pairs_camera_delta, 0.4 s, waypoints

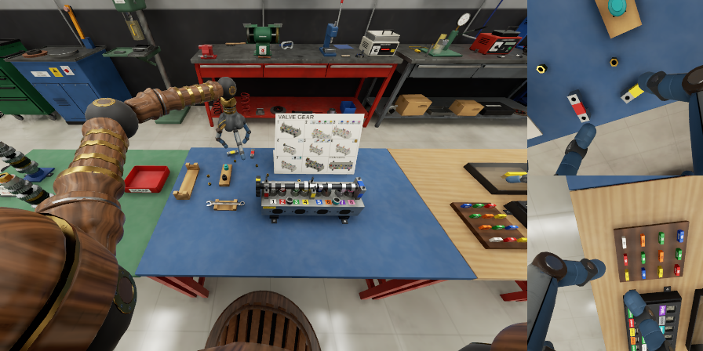R 863 109 484, 0 66 75, 79 -46 41, 39, tips 0 -29 179, 145 0 158, 0 29 178, -140 0 163. L -152 -173 937, 1 67 74, -92 29 -25, 79, tips 0 49 179, 144 0 159, 0 -50 179, -146 0 158. Base. Head 10 48. Camera 695, 0 -66 -75

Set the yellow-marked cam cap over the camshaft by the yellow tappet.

R: position x=+0 y=+0 z=+0 rotation rx=+0.0 ry=-0.4 rz=-0.2 grip=-1 thumb thumb_x=+0 thumb_y=+0 thumb_z=+0 index index_x=+0 index_y=+0 index_z=+0 middle middle_x=+0 middle_y=+0 middle_z=+0 ring ring_x=-6 ring_y=+0 ring_z=-6 | L: position x=-30 y=+0 z=+43 rotation rx=+0.6 ry=+0.1 rz=+0.3 grip=-1 thumb thumb_x=+0 thumb_y=+0 thumb_z=+0 index index_x=+3 index_y=+0 index_z=-3 middle middle_x=+0 middle_y=+0 middle_z=+0 ring ring_x=-1 ring_y=+0 ring_z=+0 | base forward=+0 left=+0 turn_left=-0.1
